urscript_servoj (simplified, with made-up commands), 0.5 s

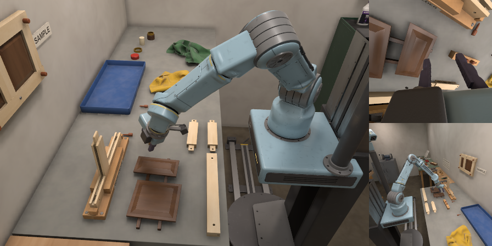R joints -57 46 -44 112 28 27 -48, 544 172 91, 30 -18 -94, 54 -78 32, 46. Torso joints 583. Base. Camera 408 843 745, 3 -77 -63, -100 -6 2
servoj([-0.9929, 0.8080, -0.7662, 1.9547, 0.4968, 0.4644, -0.8425])
rq_move(93)
set_torso([0.583])
set_base([0.000, 0.000, 0.0000])

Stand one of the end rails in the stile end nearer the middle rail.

servoj([-1.0265, 0.8229, -0.8406, 2.1296, 0.1564, 0.5647, -1.0836])
set_base([0.000, 0.000, -0.0001])
